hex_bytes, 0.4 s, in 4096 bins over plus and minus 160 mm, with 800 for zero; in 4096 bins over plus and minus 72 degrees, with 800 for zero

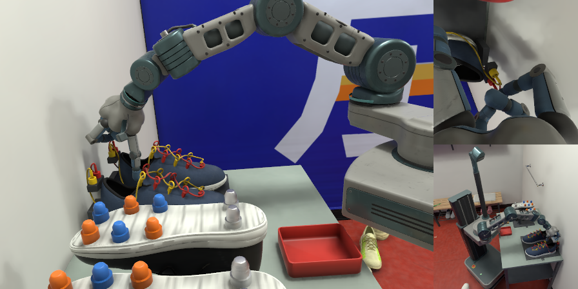R -308 275 817, -61 72 33, -59 -69 42, 83, tips 0 -126 136, 7 0 129, 0 -24 98, -7 0 129. Base. Camera 433, -2 34 94, 100 7 0

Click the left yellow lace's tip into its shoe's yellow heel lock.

7AF8506E48008008007B3800800800800800800800800800800800800800800800
